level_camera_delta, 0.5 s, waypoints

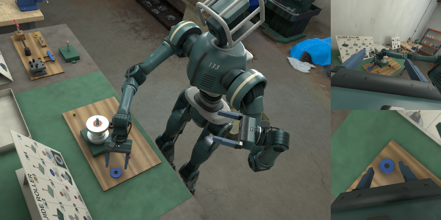R -56 1029 617, -1 88 -47, -100 0 3, 70. L 295 672 593, -96 7 26, 25 -6 97, 110. Base. Camera 1095, 11 72 69, 99 -15 0

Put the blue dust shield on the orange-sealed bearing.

R499540489499500501500 L500500500
